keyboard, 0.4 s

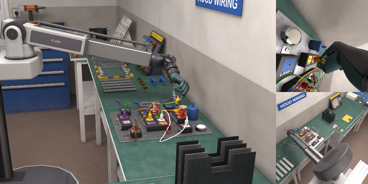R 194 588 1596, -35 63 -69, 89 0 -46, 0, tips 14 38 122, 17 61 122, 7 33 70, -8 29 64, -17 31 56. Base. Camera 678, 0 33 95, 100 0 0

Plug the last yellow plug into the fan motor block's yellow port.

> f1
